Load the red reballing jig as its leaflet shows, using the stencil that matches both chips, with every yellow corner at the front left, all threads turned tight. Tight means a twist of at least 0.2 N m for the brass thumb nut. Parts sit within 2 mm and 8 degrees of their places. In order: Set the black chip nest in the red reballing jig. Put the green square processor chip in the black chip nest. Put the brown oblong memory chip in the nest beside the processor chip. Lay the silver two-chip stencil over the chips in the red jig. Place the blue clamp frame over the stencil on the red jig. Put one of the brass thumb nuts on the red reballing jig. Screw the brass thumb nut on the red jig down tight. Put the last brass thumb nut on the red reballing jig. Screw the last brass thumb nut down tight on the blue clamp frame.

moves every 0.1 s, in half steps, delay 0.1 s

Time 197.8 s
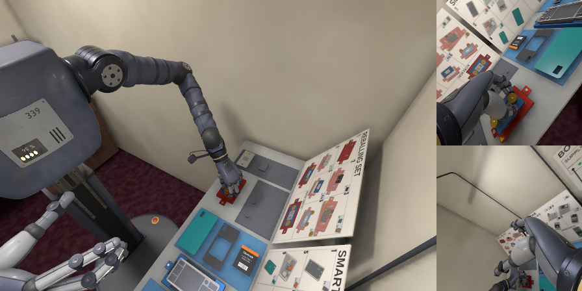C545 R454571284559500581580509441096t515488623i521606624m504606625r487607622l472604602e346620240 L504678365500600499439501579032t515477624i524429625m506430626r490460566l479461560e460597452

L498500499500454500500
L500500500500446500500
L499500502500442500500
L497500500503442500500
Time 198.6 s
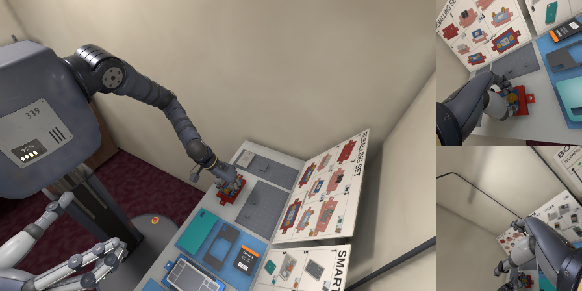C545 R454571283559500581580509441096t515488623i521606624m504606625r487607622l472604602e346620240 L503678365500600499402500518032t515477624i524429625m506430625r490460566l479461560e441622442

L498500499501482498500
L500500497500490500500t500497500i500504500m500505500
Lt500496500i500505500
L500500500502498501500t500496500i500505500m500506500
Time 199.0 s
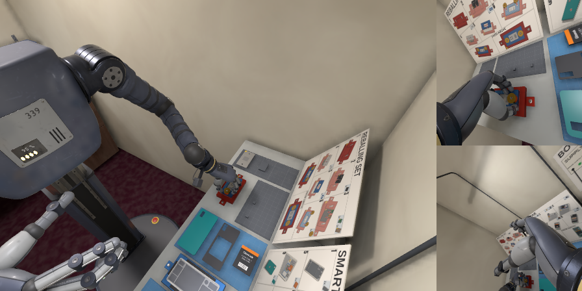C545 R454571284559500581580509441096t515488623i521606624m504606625r487607622l472604602e346620240 L503678365501600499400501504031t515476624i524430625m506431626r490460566l479461560e438627438

Lt500496500i500505500m500506500
Lt500496500i500505500m500506500
Lt500501500i500505500m500503500
Lt501494499i499503499m500504498
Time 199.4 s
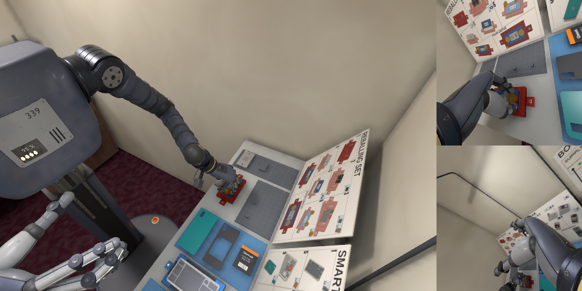C545 R454571284559500581580509441096t515488623i521606624m504606625r487607622l472604602e346620240 L503678365501600500400501503021t515473625i524436626m506437626r490460566l479461559e439627437

Lt502480494i498509497m499510495r500500498l500500498
Lt504468487i497514494m499515492r500500497
Lt504466486i498516494m499516492r500500497l501500497
Lt504467486i498518493m500517492r500500497
Lr500500497l501499498
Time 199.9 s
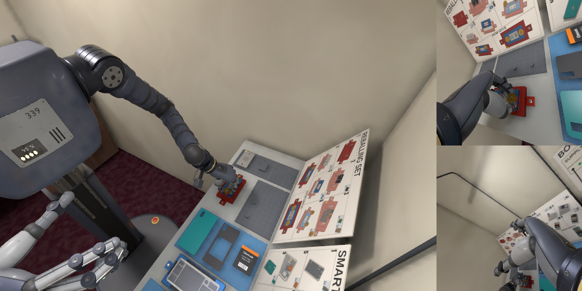C545 R454571284559500581580509441096t515488623i521606624m504606625r487607622l472604602e346620240 L503678365500600500400500503016t515470624i524437625m505440625r490460563l479461557e438627437

Lm500516493r500500497l500500498
Lr500500497l500500498
hold
L500500497500504500500r500499497l500499498
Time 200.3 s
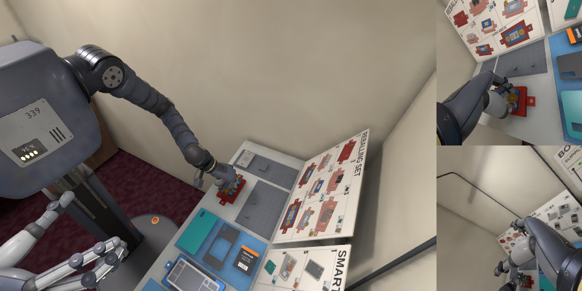C545 R454571284559500581580509441096t515488623i521606624m504606625r487607622l472604602e346620240 L503678365500600500400500503016t515470624i526438625m507440625r490460560l479460554e438627437

L500500497500512500500
L500500497498522499500
L500500497498528499500r499499499l500499498
L500498497499528502500
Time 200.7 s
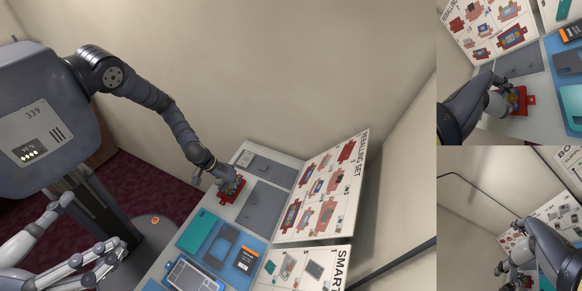C545 R454571284559500581580509441096t515488623i521606624m504606625r487607622l472604602e346620240 L503678366501600500401501514016t517470624i526438625m507440625r490459557l479459553e439625440

L498500496499528502500
L498500496500530500500m498514493r500499499
L498500496500530500500
L498500496500528500500
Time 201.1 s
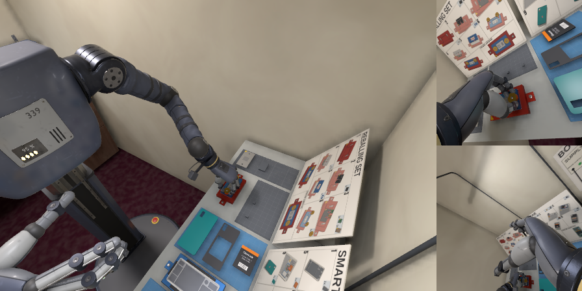C545 R454571284559500581580509441096t515488623i521606624m504606625r487607622l472604602e346620240 L503678365501600500406501534015t519470624i525438625m505441625r490458556l478459551e443619445

L500498497500528500500
L500498497499528502500t497468486r500499499
L500500497499528502500e532460518
L498498499498528499500
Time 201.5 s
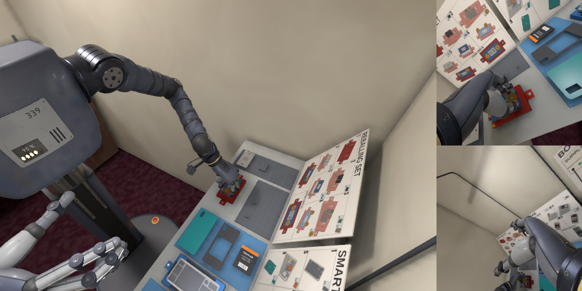C545 R454571284559500581580509441096t515488623i521606624m504606625r487607622l472604602e346620240 L503678365500600500415500553014t521469624i525438625m504442624r490457556l478459551e449612449

L498498499498522499500t494468486i495518493
L500500497500514500500
L501498498500510500500t492469486
L500498500500510500500
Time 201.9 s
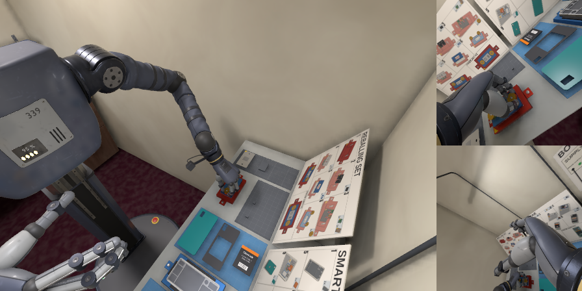C545 R454571284559500581580509441096t515488623i521606624m504606625r487607622l472604602e346620240 L503678365500600499423501564013t522468624i524437625m504442624r490457556l478459551e453606451

L498500499500510500500t490469486
L500500497500510500500
hold
Lt488469486m502513494
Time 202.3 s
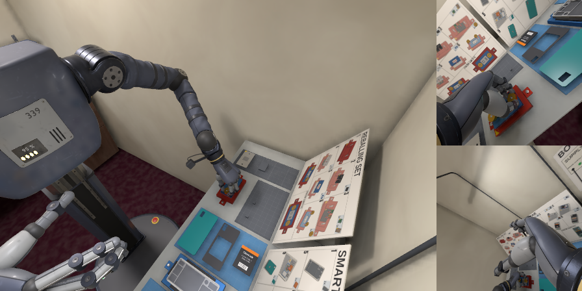C545 R454571284559500581580509441096t515488623i521606624m504606625r487607622l472604602e346620240 L503678365500600499427501569013t522468624i524437625m503442624r490457556l478459551e455603452

hold
Lt487469486
L498500499
Lt486469485m501513493
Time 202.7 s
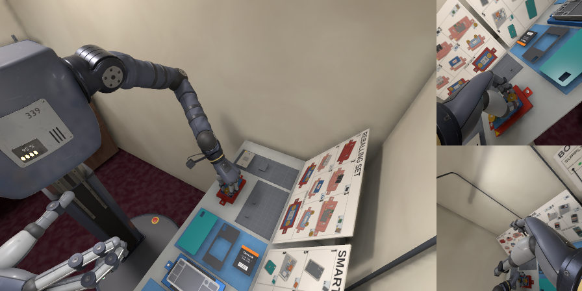C545 R454571284559500581580509441096t515488623i521606624m504606625r487607622l472604602e346620240 L503678365501600499427501569014t522469624i524437625m505442625r490457556l478459551e455603452

hold
hold
hold
hold
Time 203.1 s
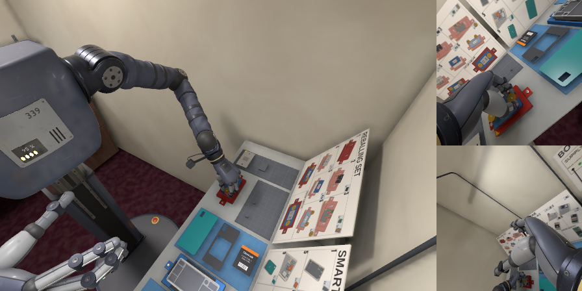C545 R454571284559500581580509441096t515488623i521606624m504606625r487607622l472604602e346620240 L503678365500600499427501569015t520469624i524437625m505441625r490457556l478459551e455603452

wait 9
Lt492471488i498516494m500513494
Lt495487496i499507498m501506498
Lt500501500i499500500m500499500
Lt500502500i499498500m501498500
Lt499503500i499497500m500497500
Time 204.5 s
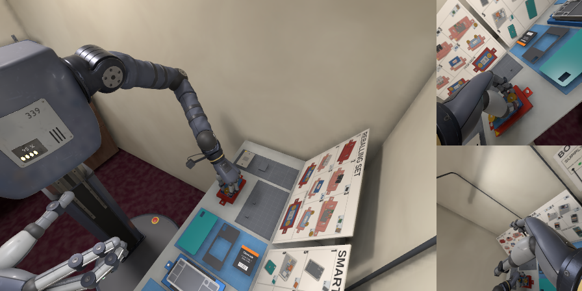C545 R454571284559500581580509441096t515488623i521606624m504606625r487607622l472604602e346620240 L503678365501600499427501569018t522471624i524436626m505439625r490457556l478459551e455603452

Lt498503500i500496500m500497500
Lt497506500i500493500m500492500r500501502l500501502
Lt496505500i500496500m501492499r500502506l501502505
Lt496503500m501495500r500501504l500501504
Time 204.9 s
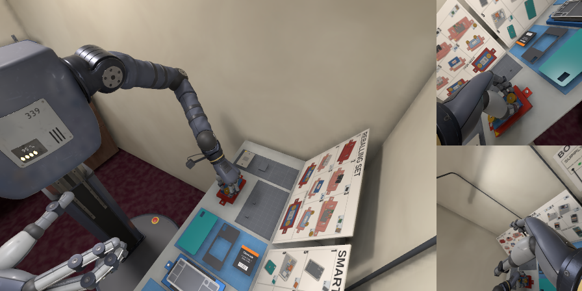C545 R454571284559500581580509441096t515488623i521606624m504606625r487607622l472604602e346620240 L503678365500600499428501569028t519475624i524431626m505432626r490458557l478459552e455603452

Lr500503504l500501503
Lr500501505l500500502
Lt499500500
Ll501500502
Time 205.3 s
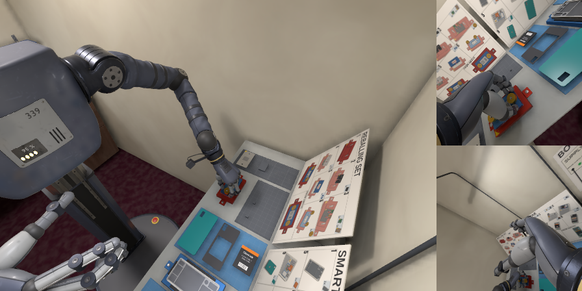C545 R454571284559500581580509441096t515488623i521606624m504606625r487607622l472604602e346620240 L503678365500600499428501569032t516477624i524430625m506429626r490460563l478461556e455603452

Lr500500502
Lr500500501l500500502
Ll500500502
L500490500
L500478500t500502501i500498500m501498500
L499464502498500489500t500510501i500489500m501490500
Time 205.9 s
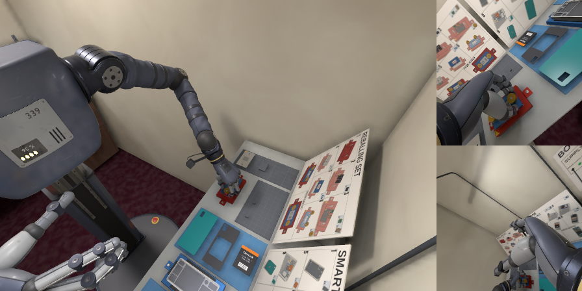C545 R454571284559500581580509441096t515488623i521606624m504606625r487607622l472604602e346620240 L503677365500600499428501569032t515477624i524430625m506429626r490460566l478461559e456603452

L498450506497500473500t500516500i500484500m500484500
L495444511494500464500
L497444515492500463500
L498452516493500465500
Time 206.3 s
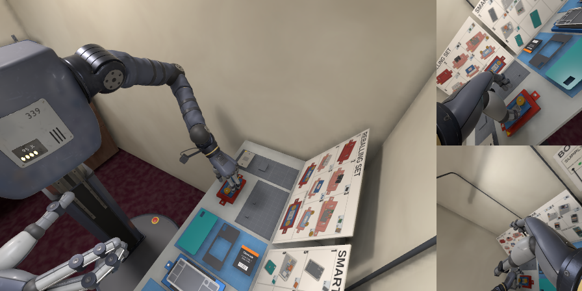C545 R454571284559500581580509441096t515488623i521606624m504606625r487607622l472604602e346620240 L503667366517598497429515569060t515491625i524416626m506415626r490460566l478461559e450600457

L502460518495500469500i500499500
L503464517497500473500
L503464517496500475500
L503464517494500474500
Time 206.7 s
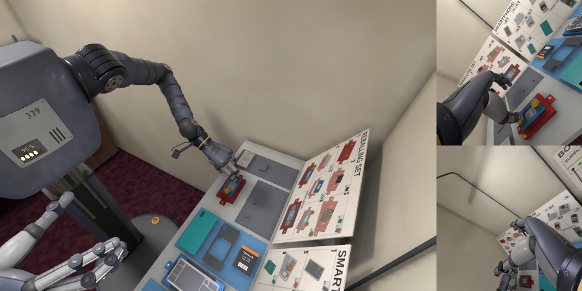C545 R454571284559500581580509441096t515488623i521606624m504606625r487607622l472604602e346620240 L504657370539592492435534568065t515494624i524414626m506413626r490460566l478461559e437601461

L502466518495500472500
L500470517497500476500
L501474513497500480500
L503480510497500483500
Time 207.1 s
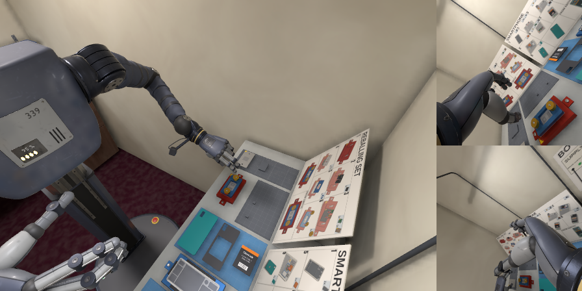C545 R454571284559500581580509441096t515488623i521606624m504606625r487607622l472604602e346620240 L505649373556582489443548567065t515494624i524413626m506413626r490460566l478461559e422605461

L501486508498500489500
L499492504499500494500
hold
hold
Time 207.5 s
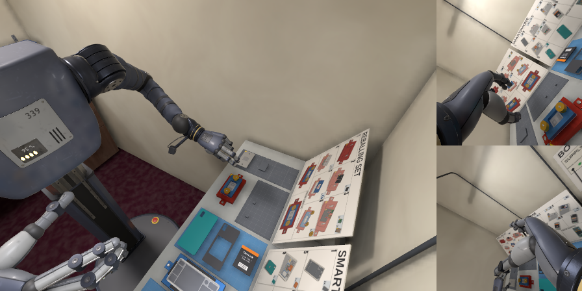C545 R454571284559500581580509441096t515488623i521606624m504606625r487607622l472604602e346620240 L506646375563577488448554566065t515494624i524413626m506413626r490460566l478461559e415607460

hold
hold
hold
hold
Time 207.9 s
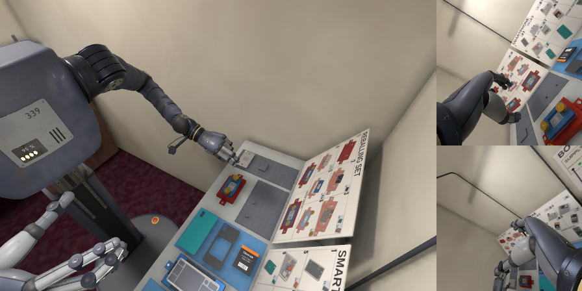C545 R454571284559500581580509441096t515488623i521606624m504606625r487607622l472604602e346620240 L506646375563577488448554566065t515494624i524413626m506413626r490460566l478461559e415607460

hold
hold
hold
hold
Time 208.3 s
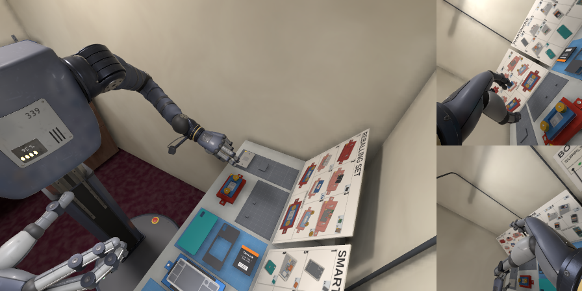C545 R454571284559500581580509441096t515488623i521606624m504606625r487607622l472604602e346620240 L506646375563577488448554566065t515494624i524413626m506413626r490460566l478461559e415607460

done
